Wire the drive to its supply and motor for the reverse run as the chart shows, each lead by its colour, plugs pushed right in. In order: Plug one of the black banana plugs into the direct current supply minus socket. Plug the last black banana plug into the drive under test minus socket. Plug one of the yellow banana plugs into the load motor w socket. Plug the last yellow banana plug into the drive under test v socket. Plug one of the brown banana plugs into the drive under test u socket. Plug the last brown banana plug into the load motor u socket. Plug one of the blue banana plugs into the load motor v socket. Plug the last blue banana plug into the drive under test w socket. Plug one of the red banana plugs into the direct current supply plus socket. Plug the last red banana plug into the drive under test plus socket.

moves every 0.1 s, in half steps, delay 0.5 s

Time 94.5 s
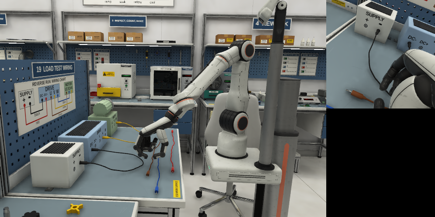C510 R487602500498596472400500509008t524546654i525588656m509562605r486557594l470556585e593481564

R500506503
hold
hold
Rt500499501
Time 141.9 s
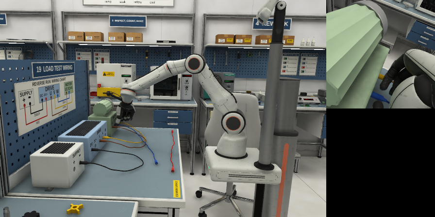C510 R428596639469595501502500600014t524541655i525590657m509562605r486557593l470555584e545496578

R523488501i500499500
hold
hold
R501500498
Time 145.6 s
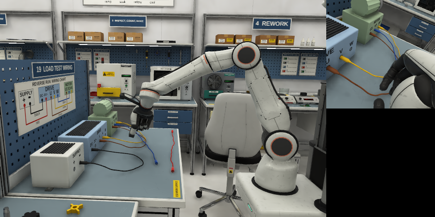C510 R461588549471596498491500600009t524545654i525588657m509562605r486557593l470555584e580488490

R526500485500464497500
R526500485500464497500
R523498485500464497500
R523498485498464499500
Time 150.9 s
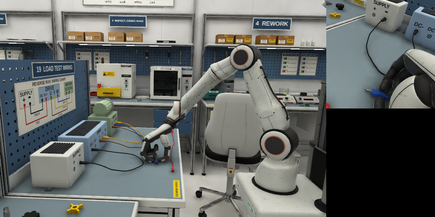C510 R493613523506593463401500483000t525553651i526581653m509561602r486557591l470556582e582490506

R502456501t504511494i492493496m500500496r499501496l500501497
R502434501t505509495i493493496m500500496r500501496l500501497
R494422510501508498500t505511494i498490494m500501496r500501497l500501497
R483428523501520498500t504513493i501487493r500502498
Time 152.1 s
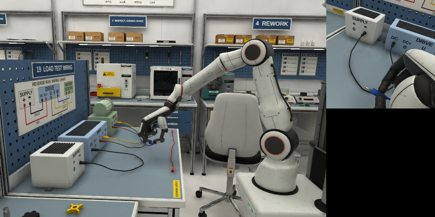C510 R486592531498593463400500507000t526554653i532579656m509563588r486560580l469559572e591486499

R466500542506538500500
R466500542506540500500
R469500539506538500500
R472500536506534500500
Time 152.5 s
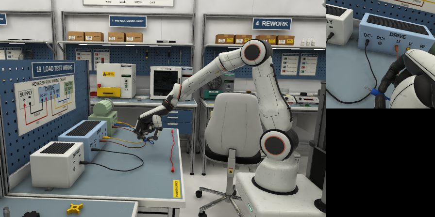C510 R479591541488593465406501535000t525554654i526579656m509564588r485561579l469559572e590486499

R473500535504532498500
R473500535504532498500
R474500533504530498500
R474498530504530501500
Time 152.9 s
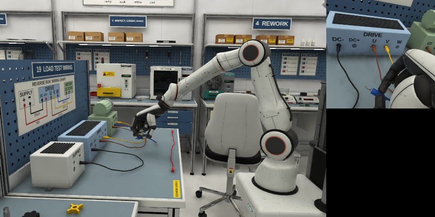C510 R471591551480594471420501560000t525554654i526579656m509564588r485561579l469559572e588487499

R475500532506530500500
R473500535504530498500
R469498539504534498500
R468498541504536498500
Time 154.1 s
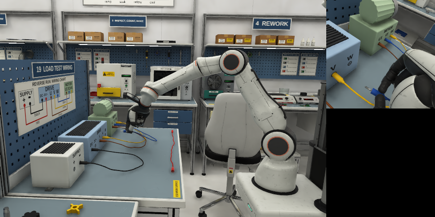C510 R450591576468595493482501598000t525554654i526579656m509564588r485561579l469559572e567498504

R476522506502506501500
R479518500502504501500
R482516500
R486514498t505519489i504483490m500501500r500501499
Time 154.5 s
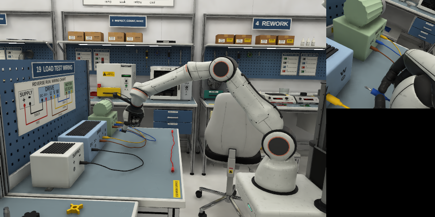C510 R444593581469595499498501600000t525554654i526579656m509564588r485561579l469559572e558505507

R494508500t505516491i503487492
R500500500t504511494i502491495m500501499l500501499
Ri502492496
hold
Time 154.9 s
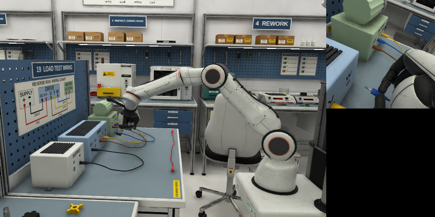C510 R438598583469595501503500600000t525554654i526579656m509564588r485561579l469559572e553511508

R500498500m500500501l501499501
R486496501500496494500
R475494502500490487500
R470496501500490487500
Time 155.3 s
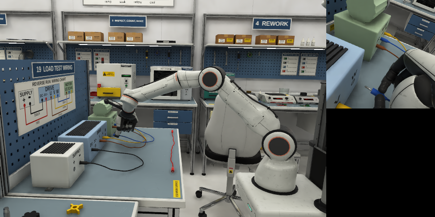C510 R437600583469595501503500600000t526554654i526579656m509565588r486561579l469560572e552512508

R475496502501492490500t503511494
R483496501t503512494i501490495
R490496499500498500500t503511494i501491495
R494498498
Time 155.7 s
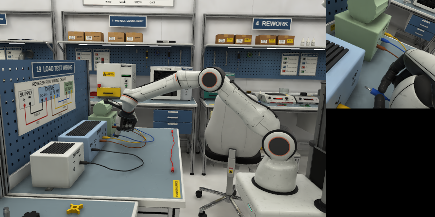C510 R435599583472596500501500600000t526554654i527579656m509565588r486562579l469559572e549516509

R496498499i501492496
hold
R500498500500500500500
hold
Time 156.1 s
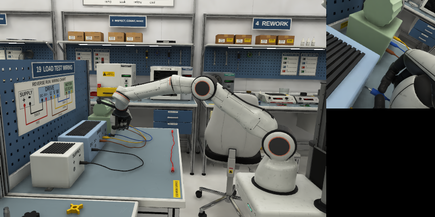C510 R430599584478598499496500600000t526554654i526579656m509565589r486562579l469559572e544522511

hold
R498496499
R494496498t504513493i502489494m500499500
R491498498t504516492i502487493
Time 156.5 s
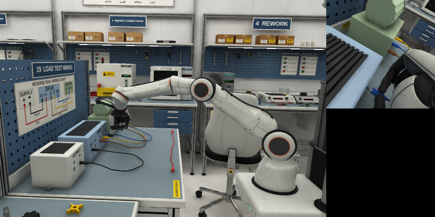C510 R429599584478598499495500600000t526554654i526579656m509565589r486562579l469559572e544523511

R490500499t504518490i503485491
R491498498t505520489i504483490
R494498498t505522487i504481488
R494498498t505523486i504480488
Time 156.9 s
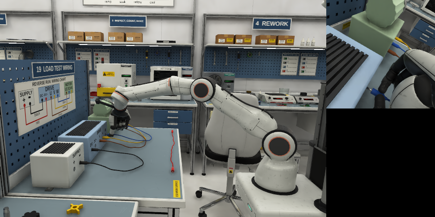C510 R429599584478598499495500600000t525554654i526579656m509565589r486562579l469559572e543524511

R493498496
R491496495
R491496495
R490496494
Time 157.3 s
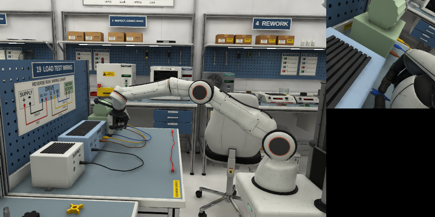C510 R427599584478598499495500600000t525554654i526579656m509564589r486562579l469559572e542526511

R487496494
R487496494t503522488i503479487
R487496494
R487496494
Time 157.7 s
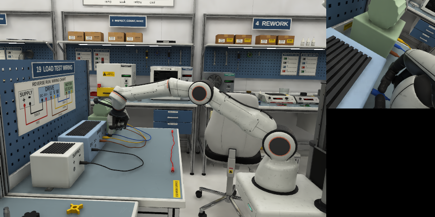C510 R427599584478598499496500600000t525554654i527579656m509564589r486562579l469559572e542527511

R485498493
R485498493
R484498494
hold
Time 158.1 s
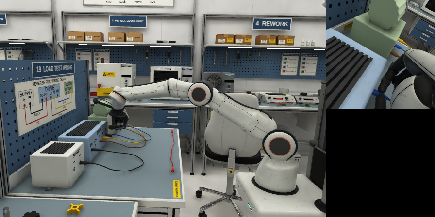C510 R426599584478598499496500600000t523554654i527579656m509564589r486562579l469559572e541528511

hold
hold
R491498492
R492498491
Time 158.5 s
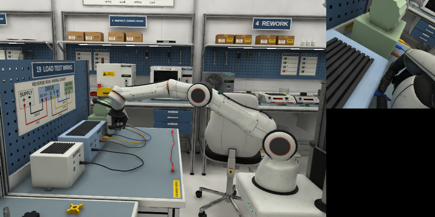C510 R425599584478597499497500600000t520555654i527579656m509564589r486562579l469559572e540530511

hold
R489498491
R488498492
R487498491
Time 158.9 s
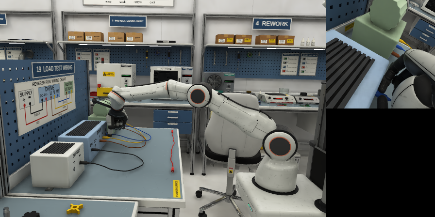C510 R425599584478597499497500600000t520555654i527580656m509564589r486562579l469559572e540530511

R484498491
hold
R482496493
R482496493
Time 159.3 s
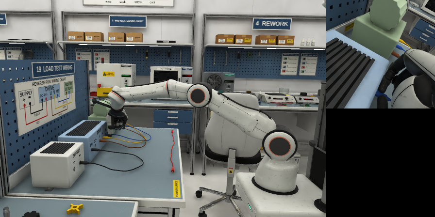C510 R425599584478597499497500600000t520555654i527580656m509564589r486562579l469559572e540530511

hold
R484498491
hold
hold
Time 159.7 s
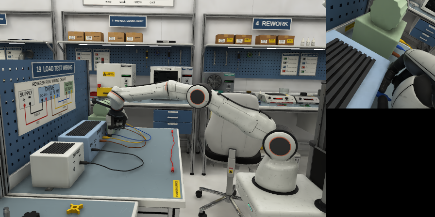C510 R424599584478597499497500600000t518555654i527579656m509564589r486562579l469559572e540531511

R494496495
R500496497
R501498498
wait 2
Rt506516491i502483490
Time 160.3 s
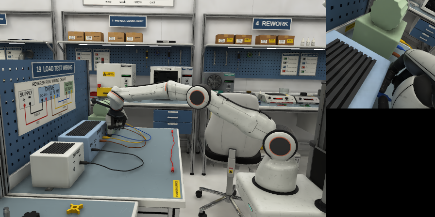C510 R424599584478597499497500600000t518555653i527580656m509564589r486562579l469559572e540531511

Rt502506497i500494497
Rt500499500i500501500
Rt500499500
Rt500498500i500502500
Ri500502500
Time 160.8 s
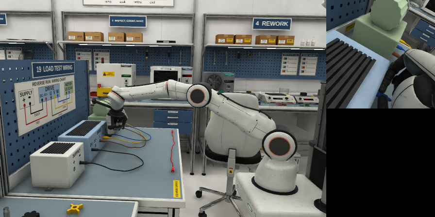C510 R425599584478598499496500600000t519555654i528579656m509564589r486562579l469559572e540530511

Rt501494500i499506500m500499503r500499502l500499502
Rt504492501i498508500m500499508
Rt506491501i498505500m500497510r500497508l501497507
R501498496t507492501m500498510r500498505l501498504
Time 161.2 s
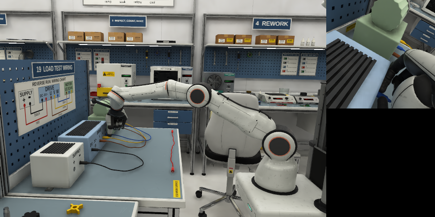C510 R424599584478598499496500600000t518553654i527581657m509564589r486562579l469559572e540530511

Rt506494501m500500508r500498509l501498508
Rt504496501m500501506r500499507
Rt503498501r500499507l501499506
Rt501500501r500500503
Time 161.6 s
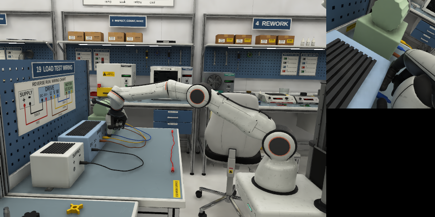C510 R424599584478598499495500600007t521547654i525589657m509562596r486560582l468558575e540530512

Rr500500502
Rt499501500
Rt499502500
Rt499502500
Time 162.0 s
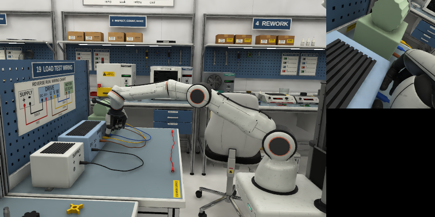C510 R424599584478598499495500600012t527542655i525588657m509562604r486557592l469555583e540530511

R506502500500504503500t498502500
R508502499502506507500t498502500
R511502499502506507500t498502499
R511504499501506508500t498502499
R511504499501506508500
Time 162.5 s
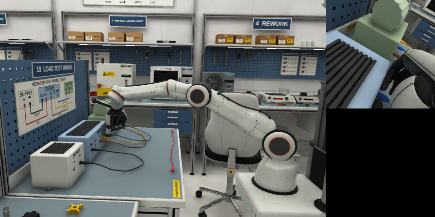C510 R424599583478598498495500600011t526543655i525588657m509562605r486557594l470555585e540530511

R511504499501506508500t498501500
R507502498502504504500t498500500
hold
R501500498
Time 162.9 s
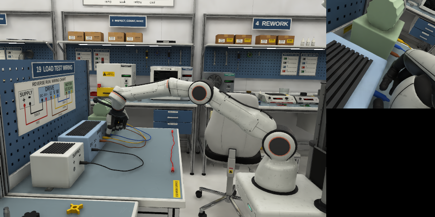C510 R425599584473596499500500600008t525545654i525588657m509562605r486557594l470555585e543525511

hold
Rt500502501i500497500
Rt501504501i500495500
Ri500495500
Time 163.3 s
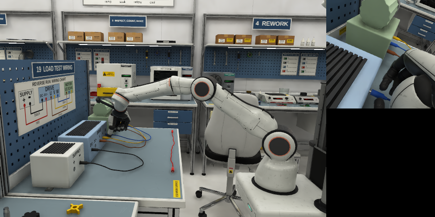C510 R426599584469595500503500600007t523546654i525588657m509562605r486557594l470555585e544522510

Rt501504500i500495500
Rt501503500i501495500
Rt501503500i501495500
Rt501503500i501495500
Rt501503498i501496498r500500499
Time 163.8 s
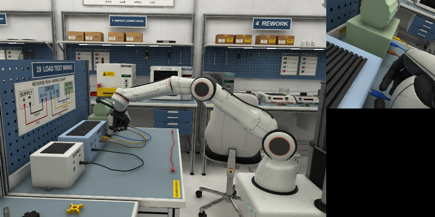C510 R426599584469595500502500600004t523548655i525585657m509562605r486557594l470555585e544522510

Rt502512493i502488492m500500497r500500496l501501497
Rt503520488i504481487m500500495l501501496
Rt502517491i503484490r500500496
Rt502513494i503487494m500500495r500500496l501501496
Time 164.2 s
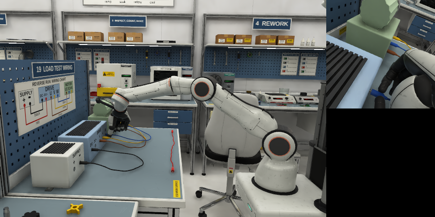C510 R426599584469595500502500600000t524552655i526580657m509562605r486557594l470555585e544523510

Rt501509496i502490496m500500496r500500496
Rm500500496r500501496l501501497
Rt501512494i501488493m500500496r500501496l500501497
Rt502516492i502485491m500500496r500501496l500501497
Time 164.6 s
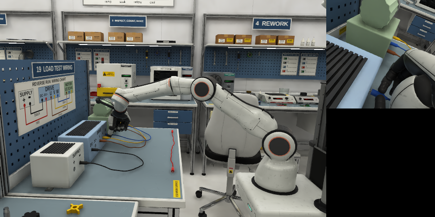C510 R426600584469595501503500600000t524553654i526579656m509562601r486558590l470556581e544523510

R500498497t502512494i502488493m500500496r499501496l500501497
R497498497t502509496i502490495m500500496r499501496l500501497
R495498496t502511495i502489494m500501497l500501497
Rt502513494i502487493m500502498r500502498
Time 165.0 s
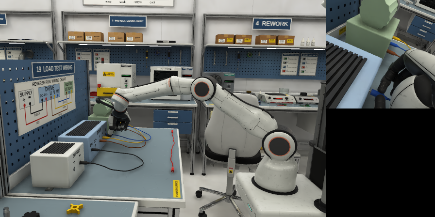C510 R426600584469595501503500600000t524553654i527578657m509562596r486558586l470557578e544523510

R494496495t503516492i503485491
R492496493t503518491i504483490m500501499r500502499
R490498494t504520489i504480488
R490498494t505522488i505478486
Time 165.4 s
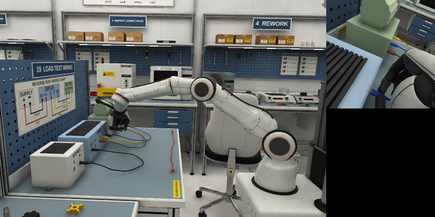C510 R426600584469595501503500600000t524553654i526578656m510562591r486559581l469559573e544523510

R490498494
R490498494t505523488i505477486
R491498492
R491498492
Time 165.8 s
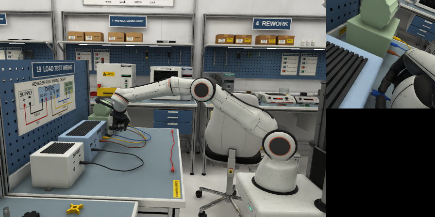C510 R426600584469595501503500600000t523554654i526579656m510564589r486561579l469559572e543524510

hold
hold
R497498497
R501498498
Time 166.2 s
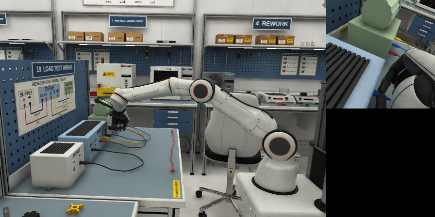C510 R425599584469595501503500600000t523554654i526579657m510564589r486561579l469559572e543525510

R504498498
R504498498
hold
hold
hold
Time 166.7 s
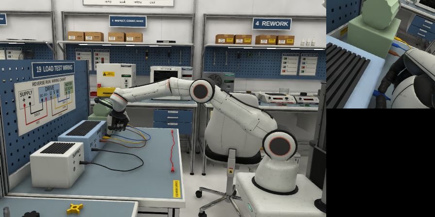C510 R425599584469595501503500600000t523554654i526579657m510564589r486561579l469559572e543524510

R500498497
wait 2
Rt502512494i503488493
Rt499500500i500499500
Rt500499500i500501500
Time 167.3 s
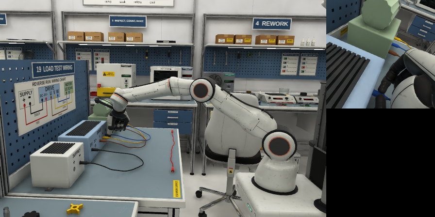C510 R425599584469595501503500600000t524554654i526579657m510564589r486561579l469559572e543524510

Rt500498500i499502500
Rt500498500i499502500
Rt500497500i499502500
R501500498t501491501i499508499m500499506r500498505l501498505
Rt501489501m500499508l500498504
Rt501489501i499505500m499499508r500497510l501497508
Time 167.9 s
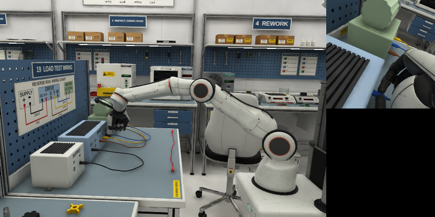C510 R425599584469595501503500600000t523553655i526580657m510564589r486561579l469559572e543524510

Rt501491500m499500509l500499505
Rt501494500i500499500m499500508r500500505
Rm500498505r500500503l500500502
Rm500500503r500500503l501499503
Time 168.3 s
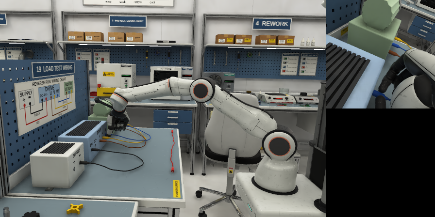C510 R425599584469595500502500600003t524550654i525586657m510563592r486560582l469558574e543524510

Rt499498502m500500502l501499503
Rt499499502r500499502
Rt499500501l500500502
Rt499501501r500500501
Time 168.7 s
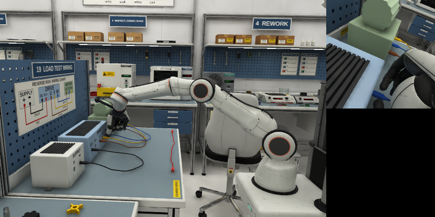C510 R425599584469595500502501600012t525542654i525589657m509562603r486558590l469556581e543524510

R508492499t498501500
R520470498t498501500
R545450497t498501500
R573444494502498501500t500503500
R587458482502490501500
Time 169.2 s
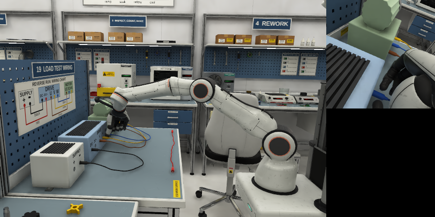C510 R425599584469595500502501600012t525542655i525589657m509561605r486557594l470555584e543524510

R584476464500478500500t501502499
R574490448498468499500
R566498441497464500500
R564500441497462500500
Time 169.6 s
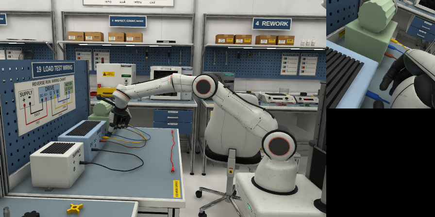C510 R431592583469595501502500600011t523543655i525589657m509561605r486557594l469555585e552512508

R564500441497462500500
R561500441496462499500
R558500442496464499500
R554500446497466500500
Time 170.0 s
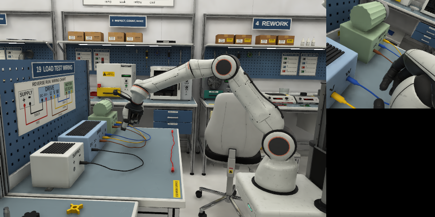C510 R448588574468595496484499599008t524545654i525589657m509561605r486557594l469555585e570495502

R547500451496468502500
R542500457494470500500
R541498459496472499500
R539498457497472500500
